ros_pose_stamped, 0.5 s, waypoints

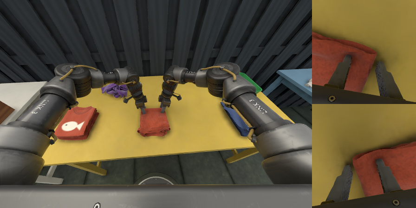R 590 -45 819, -11 20 -97, -99 -8 10, 43. L 582 84 819, -9 -21 -97, 99 8 -11, 43. Base. Camera 127 0 1419, 65 0 -76, 0 -100 0
right_pose: {position: {x: 0.5895, y: -0.0447, z: 0.8194}, orientation: {x: -0.725, y: 0.678, z: 0.111, w: 0.035}}
right_gripper: {position: 0.0427}
left_pose: {position: {x: 0.5815, y: 0.0842, z: 0.8191}, orientation: {x: 0.668, y: 0.735, z: -0.109, w: 0.039}}
left_gripper: {position: 0.0427}
base: {forward: 0.0000, left: 0.0000, turn_left: 0.000}

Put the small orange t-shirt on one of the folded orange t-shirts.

right_pose: {position: {x: 0.5897, y: -0.0447, z: 0.8172}, orientation: {x: -0.726, y: 0.678, z: 0.110, w: 0.035}}
right_gripper: {position: 0.0027}
left_pose: {position: {x: 0.5819, y: 0.0842, z: 0.8176}, orientation: {x: 0.668, y: 0.735, z: -0.108, w: 0.039}}
left_gripper: {position: 0.0043}
base: {forward: 0.0004, left: 0.0000, turn_left: -0.001}
